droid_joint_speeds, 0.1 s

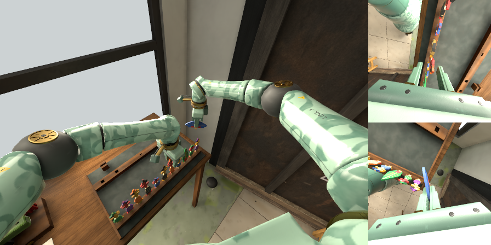R joints 83 27 -101 57 -114 86 -62, 574 -242 185, 1 1 -100, 92 -38 1, 5. L joints 80 -7 -110 64 110 -81 35, 435 -75 143, 1 0 -100, 89 47 0, 37. Torso joints 487. Base. Camera 105 -25 689, 69 -22 -69, -31 -95 0

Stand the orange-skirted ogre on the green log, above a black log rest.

[0.00, 0.00, 0.00, 0.00, 0.00, 0.00, 0.00, 1.00, 0.00, -0.01, 0.00, -0.02, 0.01, -0.01, -0.01, 1.00, 0.000, 0.000, 0.000, 0.00]
